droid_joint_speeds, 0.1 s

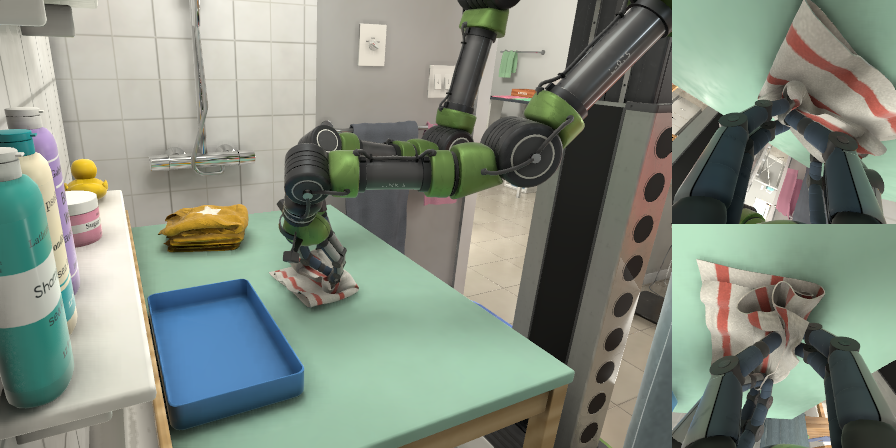R joints -2 6 95 28 -70 156, 536 -129 835, -12 19 -97, -88 -48 2, 6, tips 0 -11 146, 12 12 147, -12 11 147. L joints -21 32 58 31 -82 155, 537 -42 844, -52 -2 -85, 52 -80 -30, 0, tips 0 9 144, 12 -3 146, -12 2 145. Torso joints 655. Base. Camera 890 697 1238, -41 -85 -34, -91 42 3

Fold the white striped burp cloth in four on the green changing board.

[0.01, 0.01, -0.01, 0.00, 0.00, -0.01, 1.00, 0.000, 0.013, 0.001, 0.000, -0.016, 0.001, 0.000, -0.018, 0.000, 0.00, 0.00, 0.00, 0.00, 0.00, 0.00, 1.00, 0.000, 0.000, 0.000, 0.000, 0.000, 0.000, 0.000, 0.000, 0.000, 0.000, 0.000, 0.000, 0.00]
